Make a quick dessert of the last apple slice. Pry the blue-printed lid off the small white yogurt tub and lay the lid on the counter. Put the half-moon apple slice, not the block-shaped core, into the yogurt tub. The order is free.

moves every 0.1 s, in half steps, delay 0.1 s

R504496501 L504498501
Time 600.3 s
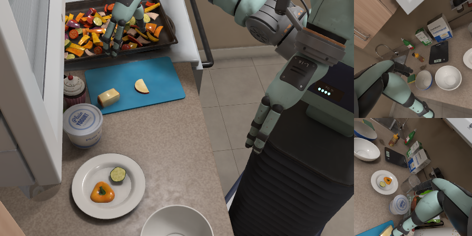C553 R482635403500600500442500419081t513490603i518589604m503590605e506633482 L541609333500600500558500581081t513510603i518411604m503410605e623584326

Rt500499500i500502500
Rt500493497i500508496m500505498
Rt500487493i500511494m500512494
Rt499484489i500517488m500516489
Rt500486489i500516489m500515489
Ri500511491m500510491
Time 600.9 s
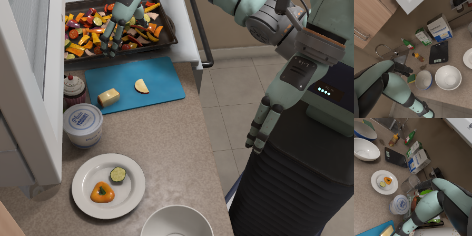C553 R482635404500600500442500419081t512475595i518602597m503603597e506633482 L541609333500600500558500581081t513510603i518411604m503410605e623584326

Ri500506494
Rt500498498i500502497
hold
Lt500501500i500498500
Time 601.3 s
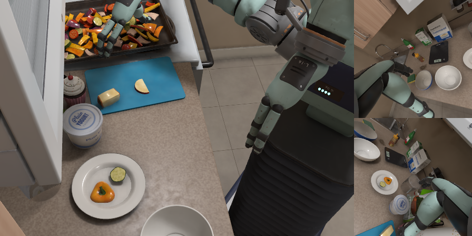C553 R482635403500600500442500419081t512469589i518610590m503610591e506633482 L541609333500600500558500581081t513510603i518411604m503410605e623584326

Lt500507497i500492496m500495498
Lt500513493i500486493m500489494
Lt499516489i500482488m500483489
Lt500514489i500486489
Lt499509492i500491492m500491493
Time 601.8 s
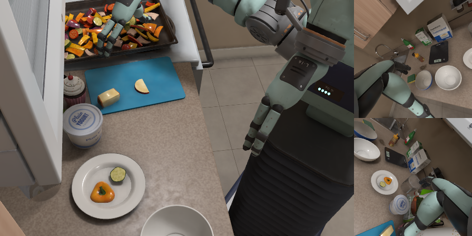C553 R482635403500600500442500419081t512469589i518610590m503610591e506633482 L541609333500600500558500581081t512525595i518396597m503397597e623584326

Li500494494m500494495
Lt501502498i500497497
Lt501500500i500501501m500500499
R501502499t500502502 L503506503503500505500t501495505i500509506m500508506
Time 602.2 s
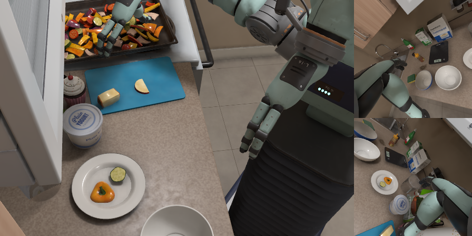C553 R482635403500600500442500419081t512469589i518610590m503610591e506633482 L541609333500600500558500581081t513531589i518389590m503389591e623584326

R501510496500502500500t500505504i500496503m500498501 L502522504511502512500t500490508i500509506m500512509
R502518491500506500500t500502502i500497503m500498503 L503538505515502519500t500490507i500508505m500505504
R502528489500508500500t500503502i500497502m500498501 L502552507520502523500t500493505i500505504m500505504
R501538484499510501500t500511506i500493504m500495502 L500558508523504526500t500499501i500502501m500501500
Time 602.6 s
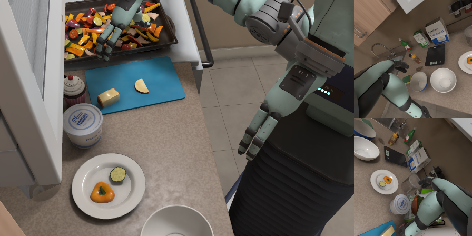C553 R482639402500600500439500421081t512472592i518607592m503609592e506634482 L540616335489599508559500580081t513522597i518399597m503399598e627588317

R499546483499512501500t501500500i500499500m500499500 L499558510521504527500t500496501i500507503m500506502
R499550480500512500500t500504503i500496503m500498502 L501558511521502527500t500502498i500501501m500501501
R499550480500512500500t500495497i500503499m500501501 L501558511524502527500t500499501i500499500m500499500
R498552482500512500500t500501500i500499501m500500501 L499558510524504527500t500493503i500505502m500503501
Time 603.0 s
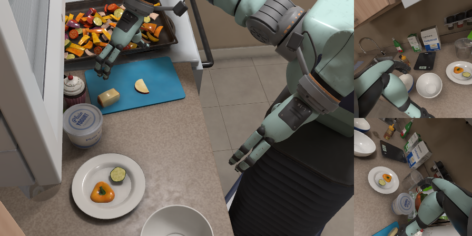C553 R481650398500600500432500426081t513477595i518603594m503606594e506635483 L539630337470592525561499579081t513520598i518403599m503402600e632599306

R495552479500512500500t500496497i500503498 L499560510523504526500t500500501i500500499m501500500
R489550479499510501500t500497499i500502499 L501560511523504526500i500499499m500499500
R481546483499510501500t500497499 L501560511521504527500m500498500
R474540484500510500500 L499560510521502527500t500501499
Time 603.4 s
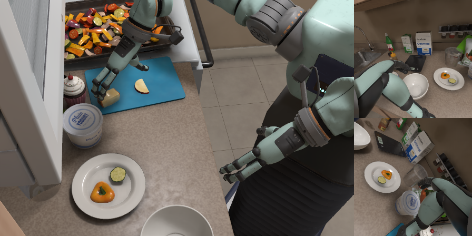C553 R478662393500600500426500432081t513473593i518606593m503606594e506633481 L537643340453578541564498577081t513519599i518403599m504401600e635615297

R467534486500508500500 L498562511524502527500i500499500
R460528488499506501500 L498562511523504529500
R456520490499504501500 L498562511521504527500
R454516491499504501500 L498562511521504527500
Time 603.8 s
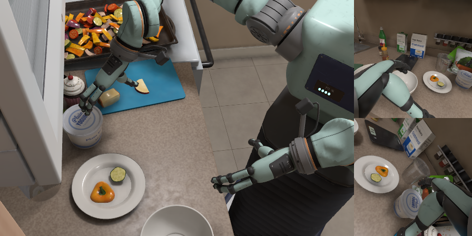C553 R470670390501600500423501437081t513472593i518606593m503606594e504627477 L536657343440559554566499575081t513519599i518402599m504401600e637638292

R453514493 L496564513521502527500
R456510495499502501500 L491570519520502523500
R461506495499502501500 L483576522512502516500
R470504497500502503500 L480568522506500508500e494606540
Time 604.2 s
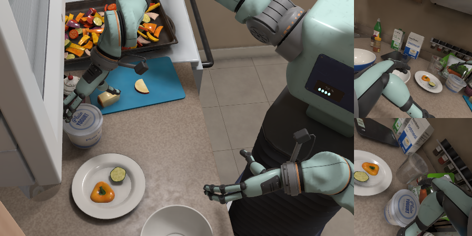C553 R459674388501600500421500438081t513472593i518606593m503606594e504620471 L533672347432539563568500573081t513519598i518402599m504401600e639666295

R480502498500502503500 L484548518
R490498499 L492526512500498503500
L499508504
L503500500500500500500
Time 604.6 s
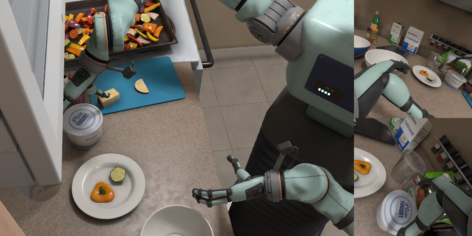C553 R455675387500600500421500439081t513472593i518606593m503606594e504616468 L530681350431536563568500574081t513519598i518402599m504401600e638677301

hold
hold
hold
hold
R506494503 L504494501
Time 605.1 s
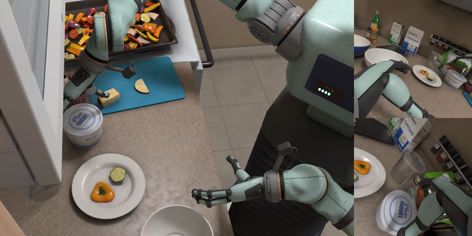C553 R455675387500600500421500439081t513472593i518606593m503606594e504616468 L530682350431536563568500574081t513519598i518402599m504401600e638676300

hold
R506494503
L503496500
hold
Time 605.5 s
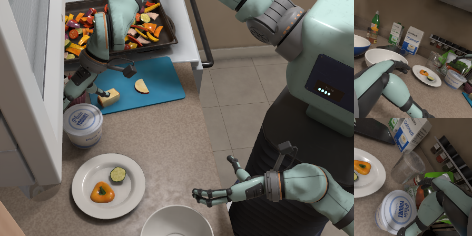C553 R455675387499600500421500439081t513472593i518606593m503606594e504617469 L530681350431536563568500574081t513519598i518402599m504401600e638676300

R504498501t500502501i500497502m500499501
R501512501i500498501m500499500
R497530503t500505503i500496502m500498501
R497538503500500497500t500502501i500499501m500498502
R499538501i500499501m500500501
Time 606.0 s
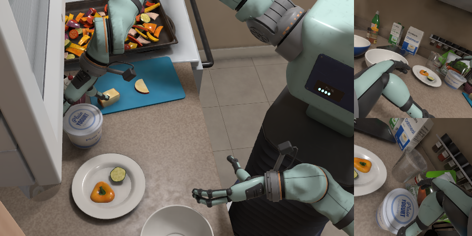C553 R454680388500600500421500439081t513475595i518603595m503605595e503615466 L530681350431536563568500574081t513519598i518402599m504401600e638676300

R501534501t500504502i500497502m500498500
R504530501t500499500i500501500m500499500
R504518501t500500501i500499501m500499501
Rt500503502i500496502m500498502
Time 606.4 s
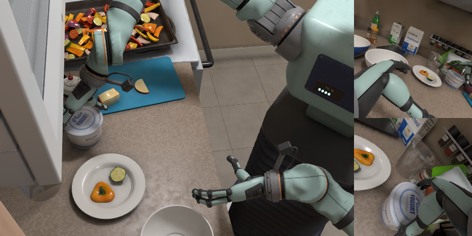C553 R454688388501600500421501439081t513476595i518603596m503603596e503612462 L530681350431536563568500574081t513519598i518402599m504401600e638676300

Rt500498499i500500499m500500501
Rt500498499i500502499
Rt500498498
hold
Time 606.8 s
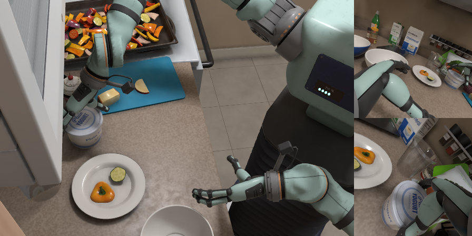C553 R454688388501600500421501439081t513474594i518603596m503603597e503612462 L530681350431536563568500574081t513519598i518402599m504401600e638676300

Rt500504503i500496503m500495503
Rt500499499i500494504
Ri500493504m500495503
Ri500499500m500495503
Rt500499499m500496503
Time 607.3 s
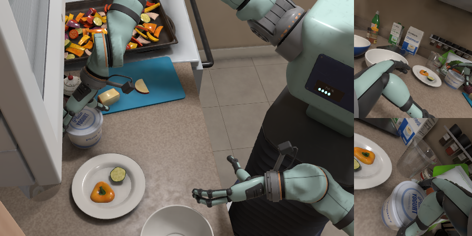C553 R454688387501600500421501439081t513473593i518599598m503597601e503612462 L530681350431536563568500574081t513519598i518402599m504401600e638676300

Rm500496503
Rm500495503
Rm500495503
Rm500494502
